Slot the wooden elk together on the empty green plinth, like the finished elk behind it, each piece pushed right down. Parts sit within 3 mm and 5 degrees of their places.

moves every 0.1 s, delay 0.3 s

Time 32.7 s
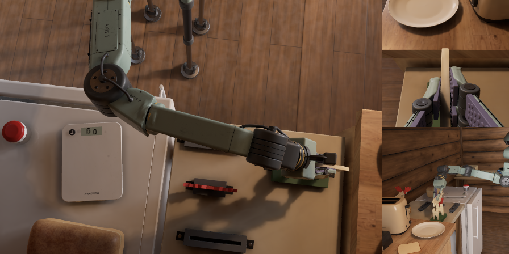C580 R582728268569572492488500401008e458703308

hold
R499504500
R499509501500499501500
R499513501
R500513500
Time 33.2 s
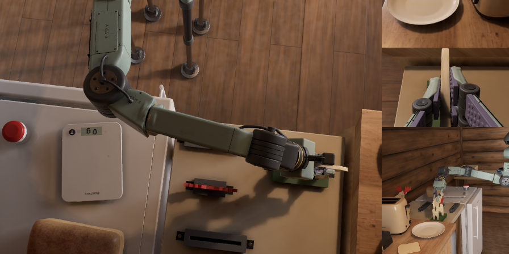C580 R582729268569572492488500401008e458703308

R500512500
R500510500
R500509500
R500508500
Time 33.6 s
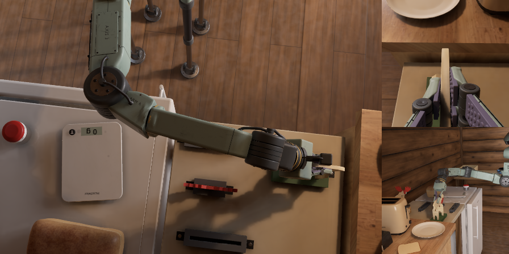C580 R581734268568572492489500401008e457706308

R500509500
R500510500
R500510500
R500509500
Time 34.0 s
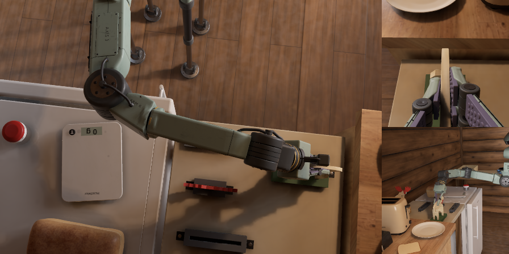C580 R581738269568572492489500401008e457707307

hold
hold
R499501500
hold
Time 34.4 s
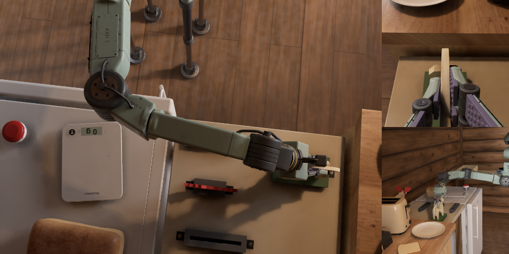C580 R581742268569572492489500401008e456709307

hold
hold
R500501500500500500523
hold
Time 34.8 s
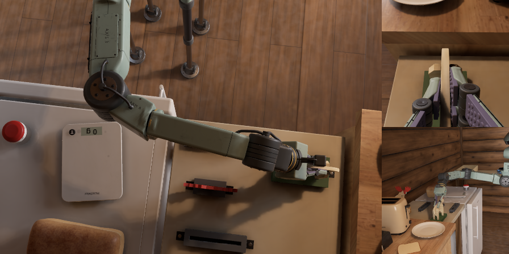C580 R581742269569572492489500401008e456709307

hold
hold
hold
hold
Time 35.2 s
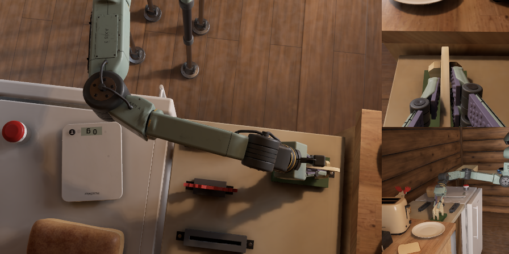C580 R581742268569572492489500401020e456709307

R499495500
R496488500
R490476501
R485463502
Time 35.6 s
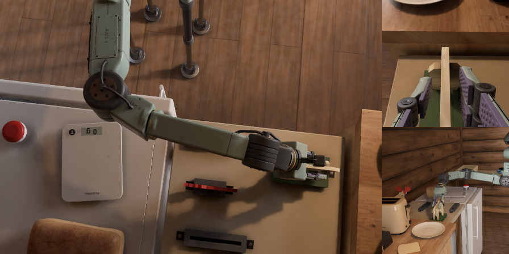C580 R581741269569572492489500401031e456709307

R477457501
R469462500
R459474497
R451492494
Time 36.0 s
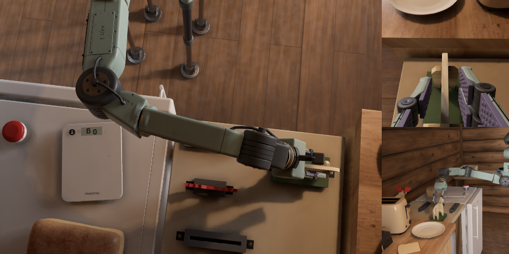C580 R575728269569572492489500401031e451703308

R446507492501500499500
R444516490
R444517491500500499500
R444518491
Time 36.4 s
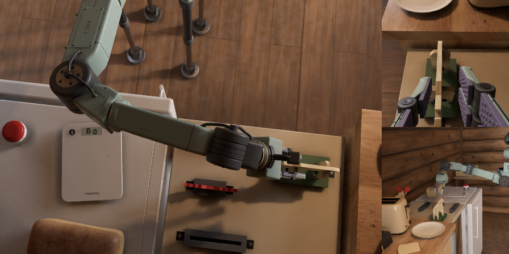C580 R556723267569572491488500401031e435702311

R444518491
R444518491501500499500
R446518491
R446519491
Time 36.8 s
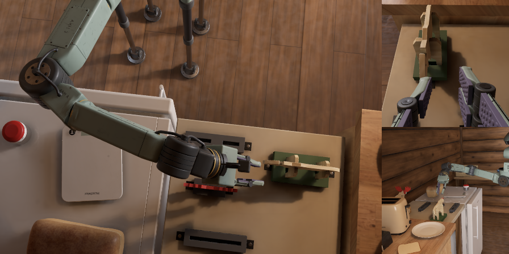C580 R533730264570571491488499401031e417710316

R449521491500500500500
R453524491
R466525493
R482523496
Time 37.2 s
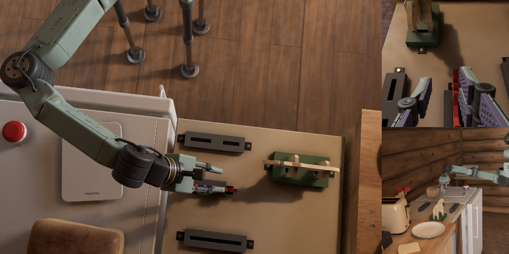C580 R511738260571570491487500401031e402719324

R494517498500500500500
hold
R500502500
hold
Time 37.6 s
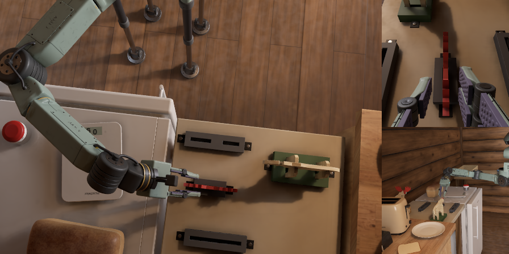C580 R502747258571570491488500401031e398726327

hold
hold
R502506500
R504512499
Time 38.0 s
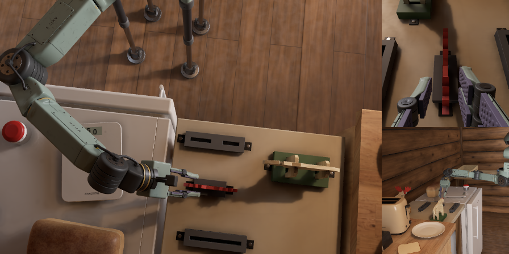C580 R502747258571570491487500401031e397726327

R507519499501499500500
R508521499
R508520499
R506515499
R503508499
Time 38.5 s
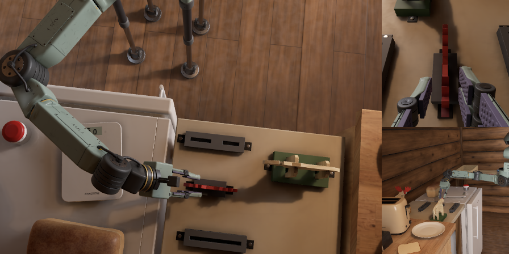C580 R504753258571570492488500401031e399729326

hold
hold
R500500500500500500469
hold
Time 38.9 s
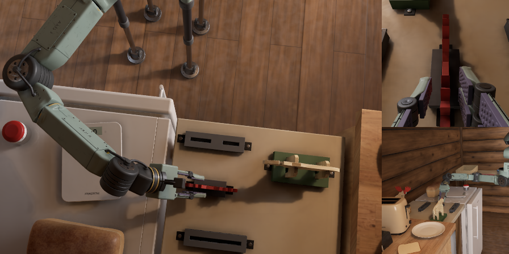C580 R506758257571570492488501401031e400731326

hold
hold
hold
hold
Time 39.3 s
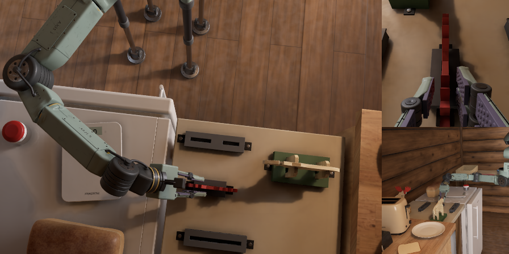C580 R506758257571570492488501401018e400731326

hold
hold
R499499500
R499492500
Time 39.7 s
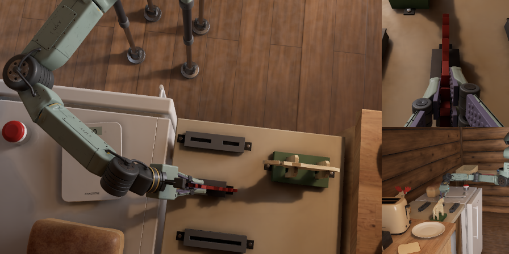C580 R506758257571570492488501401008e400731326

R500484500
R502478501500502500500
R505476502500504500500
R511478504500509500500
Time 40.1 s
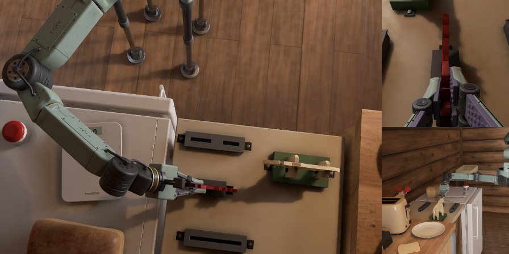C580 R506755257571570492488501401008e400730326

R518481507500514500500
R522484509499517499500
R523485510499519499500
R523485510500520500500
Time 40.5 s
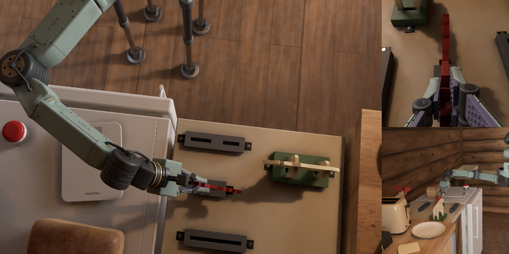C580 R510746259570570484476501403008e399721326

R524486511500520500500
R524486510500520500500
R525486511500520499500e522462497
R524485510500520500500e525480490
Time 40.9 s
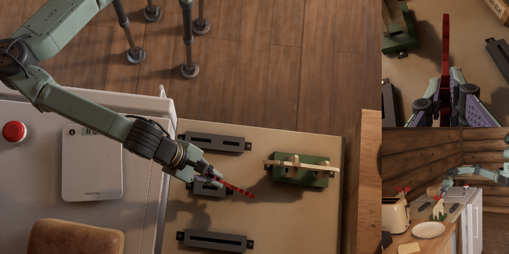C580 R519740263562570465451500413008e401705327

R524486510500520500500e529494484
R524486510500521500500e534495482
R523487510500520500500e538496482
R524485510500520499500e543494483
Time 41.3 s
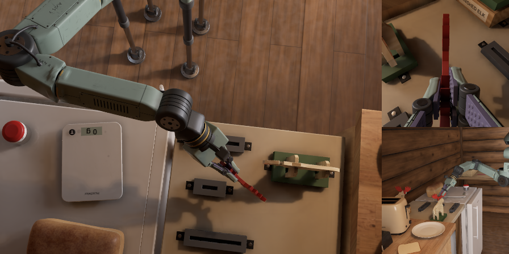C580 R530734267550570449429500430008e412695323

R523487510500520500500e546498483
R524487510500520500500e550497485
R524487511500521500500e555498487
R524486510500521500500e555493492
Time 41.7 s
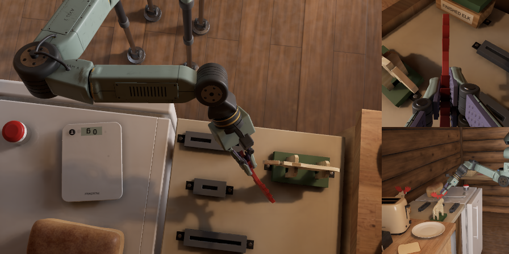C580 R539729271534569437412500453008e428693316

R524486511500520500500
R524487511500520501500
R522488511500519501500
R520490510500517500500
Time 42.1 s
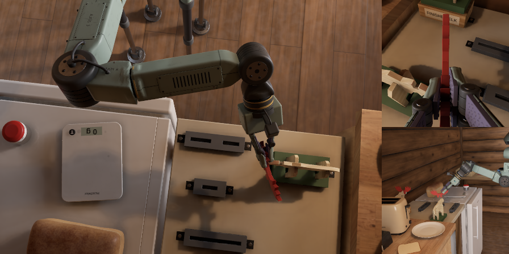C580 R549723275515570430402501480008e450691312

R518492509500516500500
R514498507499512500500
R508505504499507500500
R503511501
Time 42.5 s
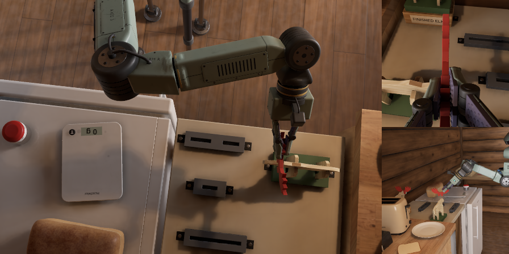C580 R557719279496570429400500506008e470686315

R501513500
R500509500
hold
R500500500
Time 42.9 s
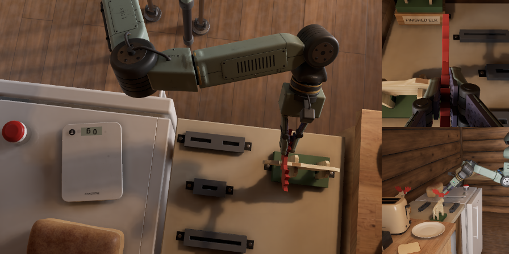C580 R560722280491569428401500512008e475687316

hold
hold
R500502500
R500504499500499501500
R500507499
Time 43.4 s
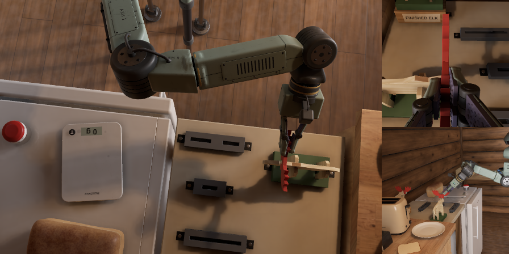C580 R560723280492569429401500512008e475688316

R500508499
R500508500
R500508500
R500508500
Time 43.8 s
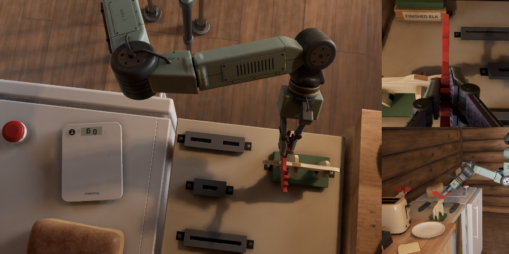C580 R560725280492569428401499511008e475689315

R500509500
R500509500
R500509500
hold
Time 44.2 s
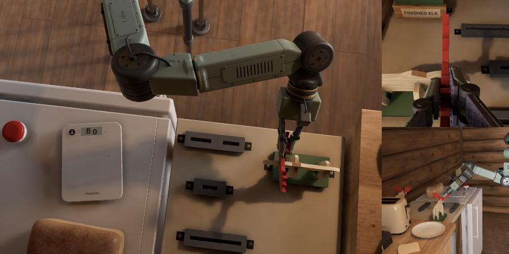C580 R560729280492569428401499511008e475690314

hold
hold
hold
R500499500500500500523
